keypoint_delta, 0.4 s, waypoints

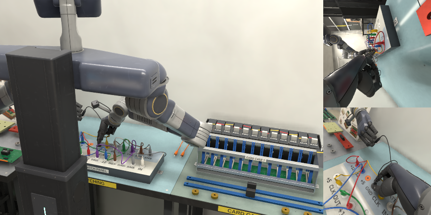R -257 718 1329, -40 91 -14, -20 6 98, 0, tips 14 37 124, 16 56 125, 6 45 63, -10 43 56, -22 42 51. L -357 688 1487, 74 62 26, -33 0 94, 0, tips 18 -37 106, 20 -51 108, 6 -45 63, -10 -43 56, -22 -42 51. Base. Camera 787, 0 39 92, 100 -1 0

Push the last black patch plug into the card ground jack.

R500514500503500495501500504t506535482i508465479m500500500r500500500l501499500 L500500500t500496498i500505497m500501500r500500500l500500500
